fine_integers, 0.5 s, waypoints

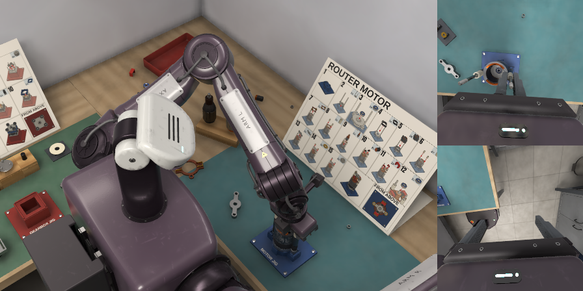R 368 -492 338, 0 0 -100, 0 -100 0, 110. L 406 -63 124, 26 2 -97, 4 -100 -1, 12. Base. Camera -169 -537 1269, 38 53 -75, 81 -59 0
36770,-49180,33799,-31396,9,23,11000,40639,-6260,12353,-31029,-666,-4050,1183,0,0,0

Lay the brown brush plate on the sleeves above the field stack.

36772,-49173,33798,-31404,9,8,11000,40639,-6260,12753,-31056,-683,-4253,2283,-20,-15,1
